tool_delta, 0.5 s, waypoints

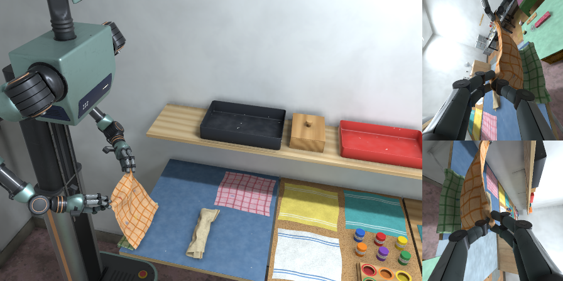R -365 993 1016, 87 34 37, 40 -91 -10, 0, tips 0 -6 146, 12 4 148, -12 1 146. L -317 995 1221, 43 27 -86, -39 92 9, 0, tips 0 4 145, 12 -4 147, -12 -3 147. Base. Camera 1975, 1 56 83, 100 -2 0

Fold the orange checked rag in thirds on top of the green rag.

R499478502493500496501t500518490i500484492m500489494 L499522501505500505500t500483491i500515492m500514493 B500500500
